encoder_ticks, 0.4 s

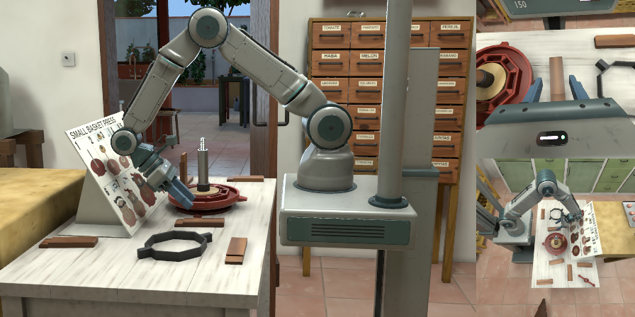R joints -7 45 0 103 1 76 1, 414 46 68, -69 -7 -72, -9 100 -1, 54. Torso joints 517. Base. Camera 139 1315 456, 11 -97 -21, -99 -11 0
1968,2565,2047,3222,2055,2908,2065,54,517,0,0,2048

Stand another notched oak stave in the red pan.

1967,2585,2048,3246,2056,2863,2066,54,517,0,0,2048
